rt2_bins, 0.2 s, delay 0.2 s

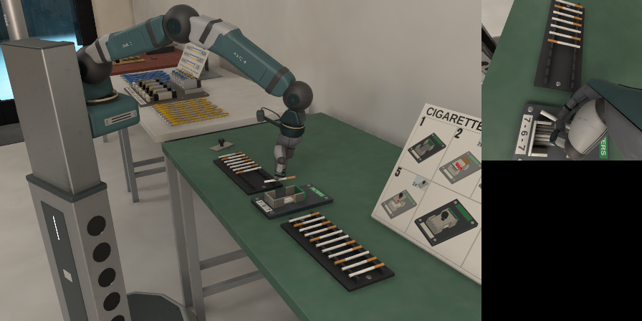R 203 -566 55, -55 -18 -81, 64 53 -56, 0, tips 18 37 106, 19 53 108, 7 44 69. Base. Camera -686 -1253 590, 68 62 -38, 66 -75 -6

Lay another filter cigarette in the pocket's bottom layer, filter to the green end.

0 126 123 127 133 123 150 254 128 128 128 128 128 128 128 128 128 128 128 128
